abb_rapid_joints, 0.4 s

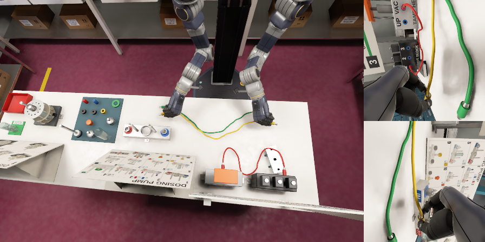R joints -60 16 62 116 -39 -66 -42, 483 -313 914, 16 -77 -62, 98 21 0, 1, tips 12 35 124, 18 58 126, 6 44 64, -10 41 57, -21 41 52. L joints -52 18 27 106 -53 -78 -22, 503 176 911, 21 75 -62, -96 27 0, 1, tips 15 -35 124, 17 -58 127, 7 -45 63, -10 -42 56, -22 -41 51. Torso joints 549. Base. Camera 826 -109 1810, -32 -13 -94, -9 99 -10
T_ROB_R: MoveAbsJ [-60.1,15.6,62.0,116.2,-39.2,-66.3,-42.3], vmax, fine, tool0;
T_ROB_R: g_MoveTo 0.6;
T_ROB_R: Set_thumb [12.4,35.3,123.7];
T_ROB_R: Set_index [18.0,57.9,126.1];
T_ROB_R: Set_middle [6.4,43.9,63.7];
T_ROB_R: Set_ring [-9.6,41.4,56.7];
T_ROB_R: Set_little [-21.4,40.9,51.7];
T_ROB_L: MoveAbsJ [-51.9,17.8,27.1,105.9,-53.1,-78.1,-21.6], vmax, fine, tool0;
T_ROB_L: g_MoveTo 1.1;
T_ROB_L: Set_thumb [14.7,-35.4,124.4];
T_ROB_L: Set_index [17.3,-58.4,126.5];
T_ROB_L: Set_middle [6.6,-44.6,63.0];
T_ROB_L: Set_ring [-9.8,-41.6,56.3];
T_ROB_L: Set_little [-21.7,-41.4,51.3];
Set_torso [549.1];
Set_base [0.0,0.0,0.0];

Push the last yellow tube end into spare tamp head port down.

T_ROB_R: MoveAbsJ [-50.0,23.2,58.5,120.9,-20.0,-70.5,-69.8], vmax, fine, tool0;
T_ROB_R: g_MoveTo 0.0;
T_ROB_R: Set_thumb [18.4,50.1,118.9];
T_ROB_R: Set_index [18.3,42.8,120.5];
T_ROB_R: Set_middle [6.4,44.8,63.1];
T_ROB_R: Set_ring [-10.6,42.8,55.8];
T_ROB_R: Set_little [-21.3,41.7,50.8];
T_ROB_L: MoveAbsJ [-45.4,18.9,28.8,112.2,-33.8,-72.1,-44.4], vmax, fine, tool0;
T_ROB_L: g_MoveTo 0.0;
T_ROB_L: Set_thumb [17.6,-50.0,120.1];
T_ROB_L: Set_index [18.5,-42.6,121.0];
T_ROB_L: Set_middle [6.6,-45.0,63.0];
T_ROB_L: Set_ring [-10.3,-43.1,55.4];
T_ROB_L: Set_little [-21.2,-41.0,51.6];
Set_base [0.1,0.0,0.0];
